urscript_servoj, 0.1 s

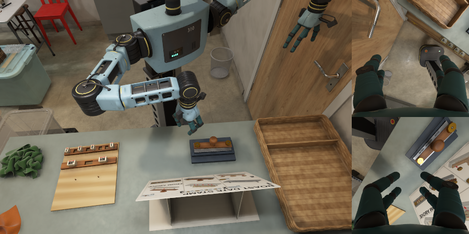R joints 94 54 -89 121 -86 93 -124, 401 -173 201, 0 0 -100, 98 19 0, 40, tips 19 -28 131, 19 28 131, -19 28 131, -19 -28 131. L joints -5 115 19 101 117 -97 108, 402 412 347, 0 0 -100, 0 -100 0, 112, tips 19 66 131, 19 -66 131, -19 -66 131, -19 66 131. Torso joints 726. Base. Camera 775 -439 863, -53 30 -80, 55 84 -5
servoj([1.6339, 0.9450, -1.5484, 2.1114, -1.5028, 1.6155, -2.1658]) # right
rq_move(164) # right
set_thumb([0.019, -0.028, 0.131]) # right
set_index([0.019, 0.028, 0.131]) # right
set_middle([-0.019, 0.028, 0.131]) # right
set_ring([-0.019, -0.028, 0.131]) # right
servoj([-0.0835, 2.0092, 0.3315, 1.7625, 2.0496, -1.7010, 1.8873]) # left
rq_move(0) # left
set_thumb([0.019, 0.066, 0.131]) # left
set_index([0.019, -0.066, 0.131]) # left
set_middle([-0.019, -0.066, 0.131]) # left
set_ring([-0.019, 0.066, 0.131]) # left
set_torso([0.726])
set_base([0.000, 0.000, 0.0000])

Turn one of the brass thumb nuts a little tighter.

halt
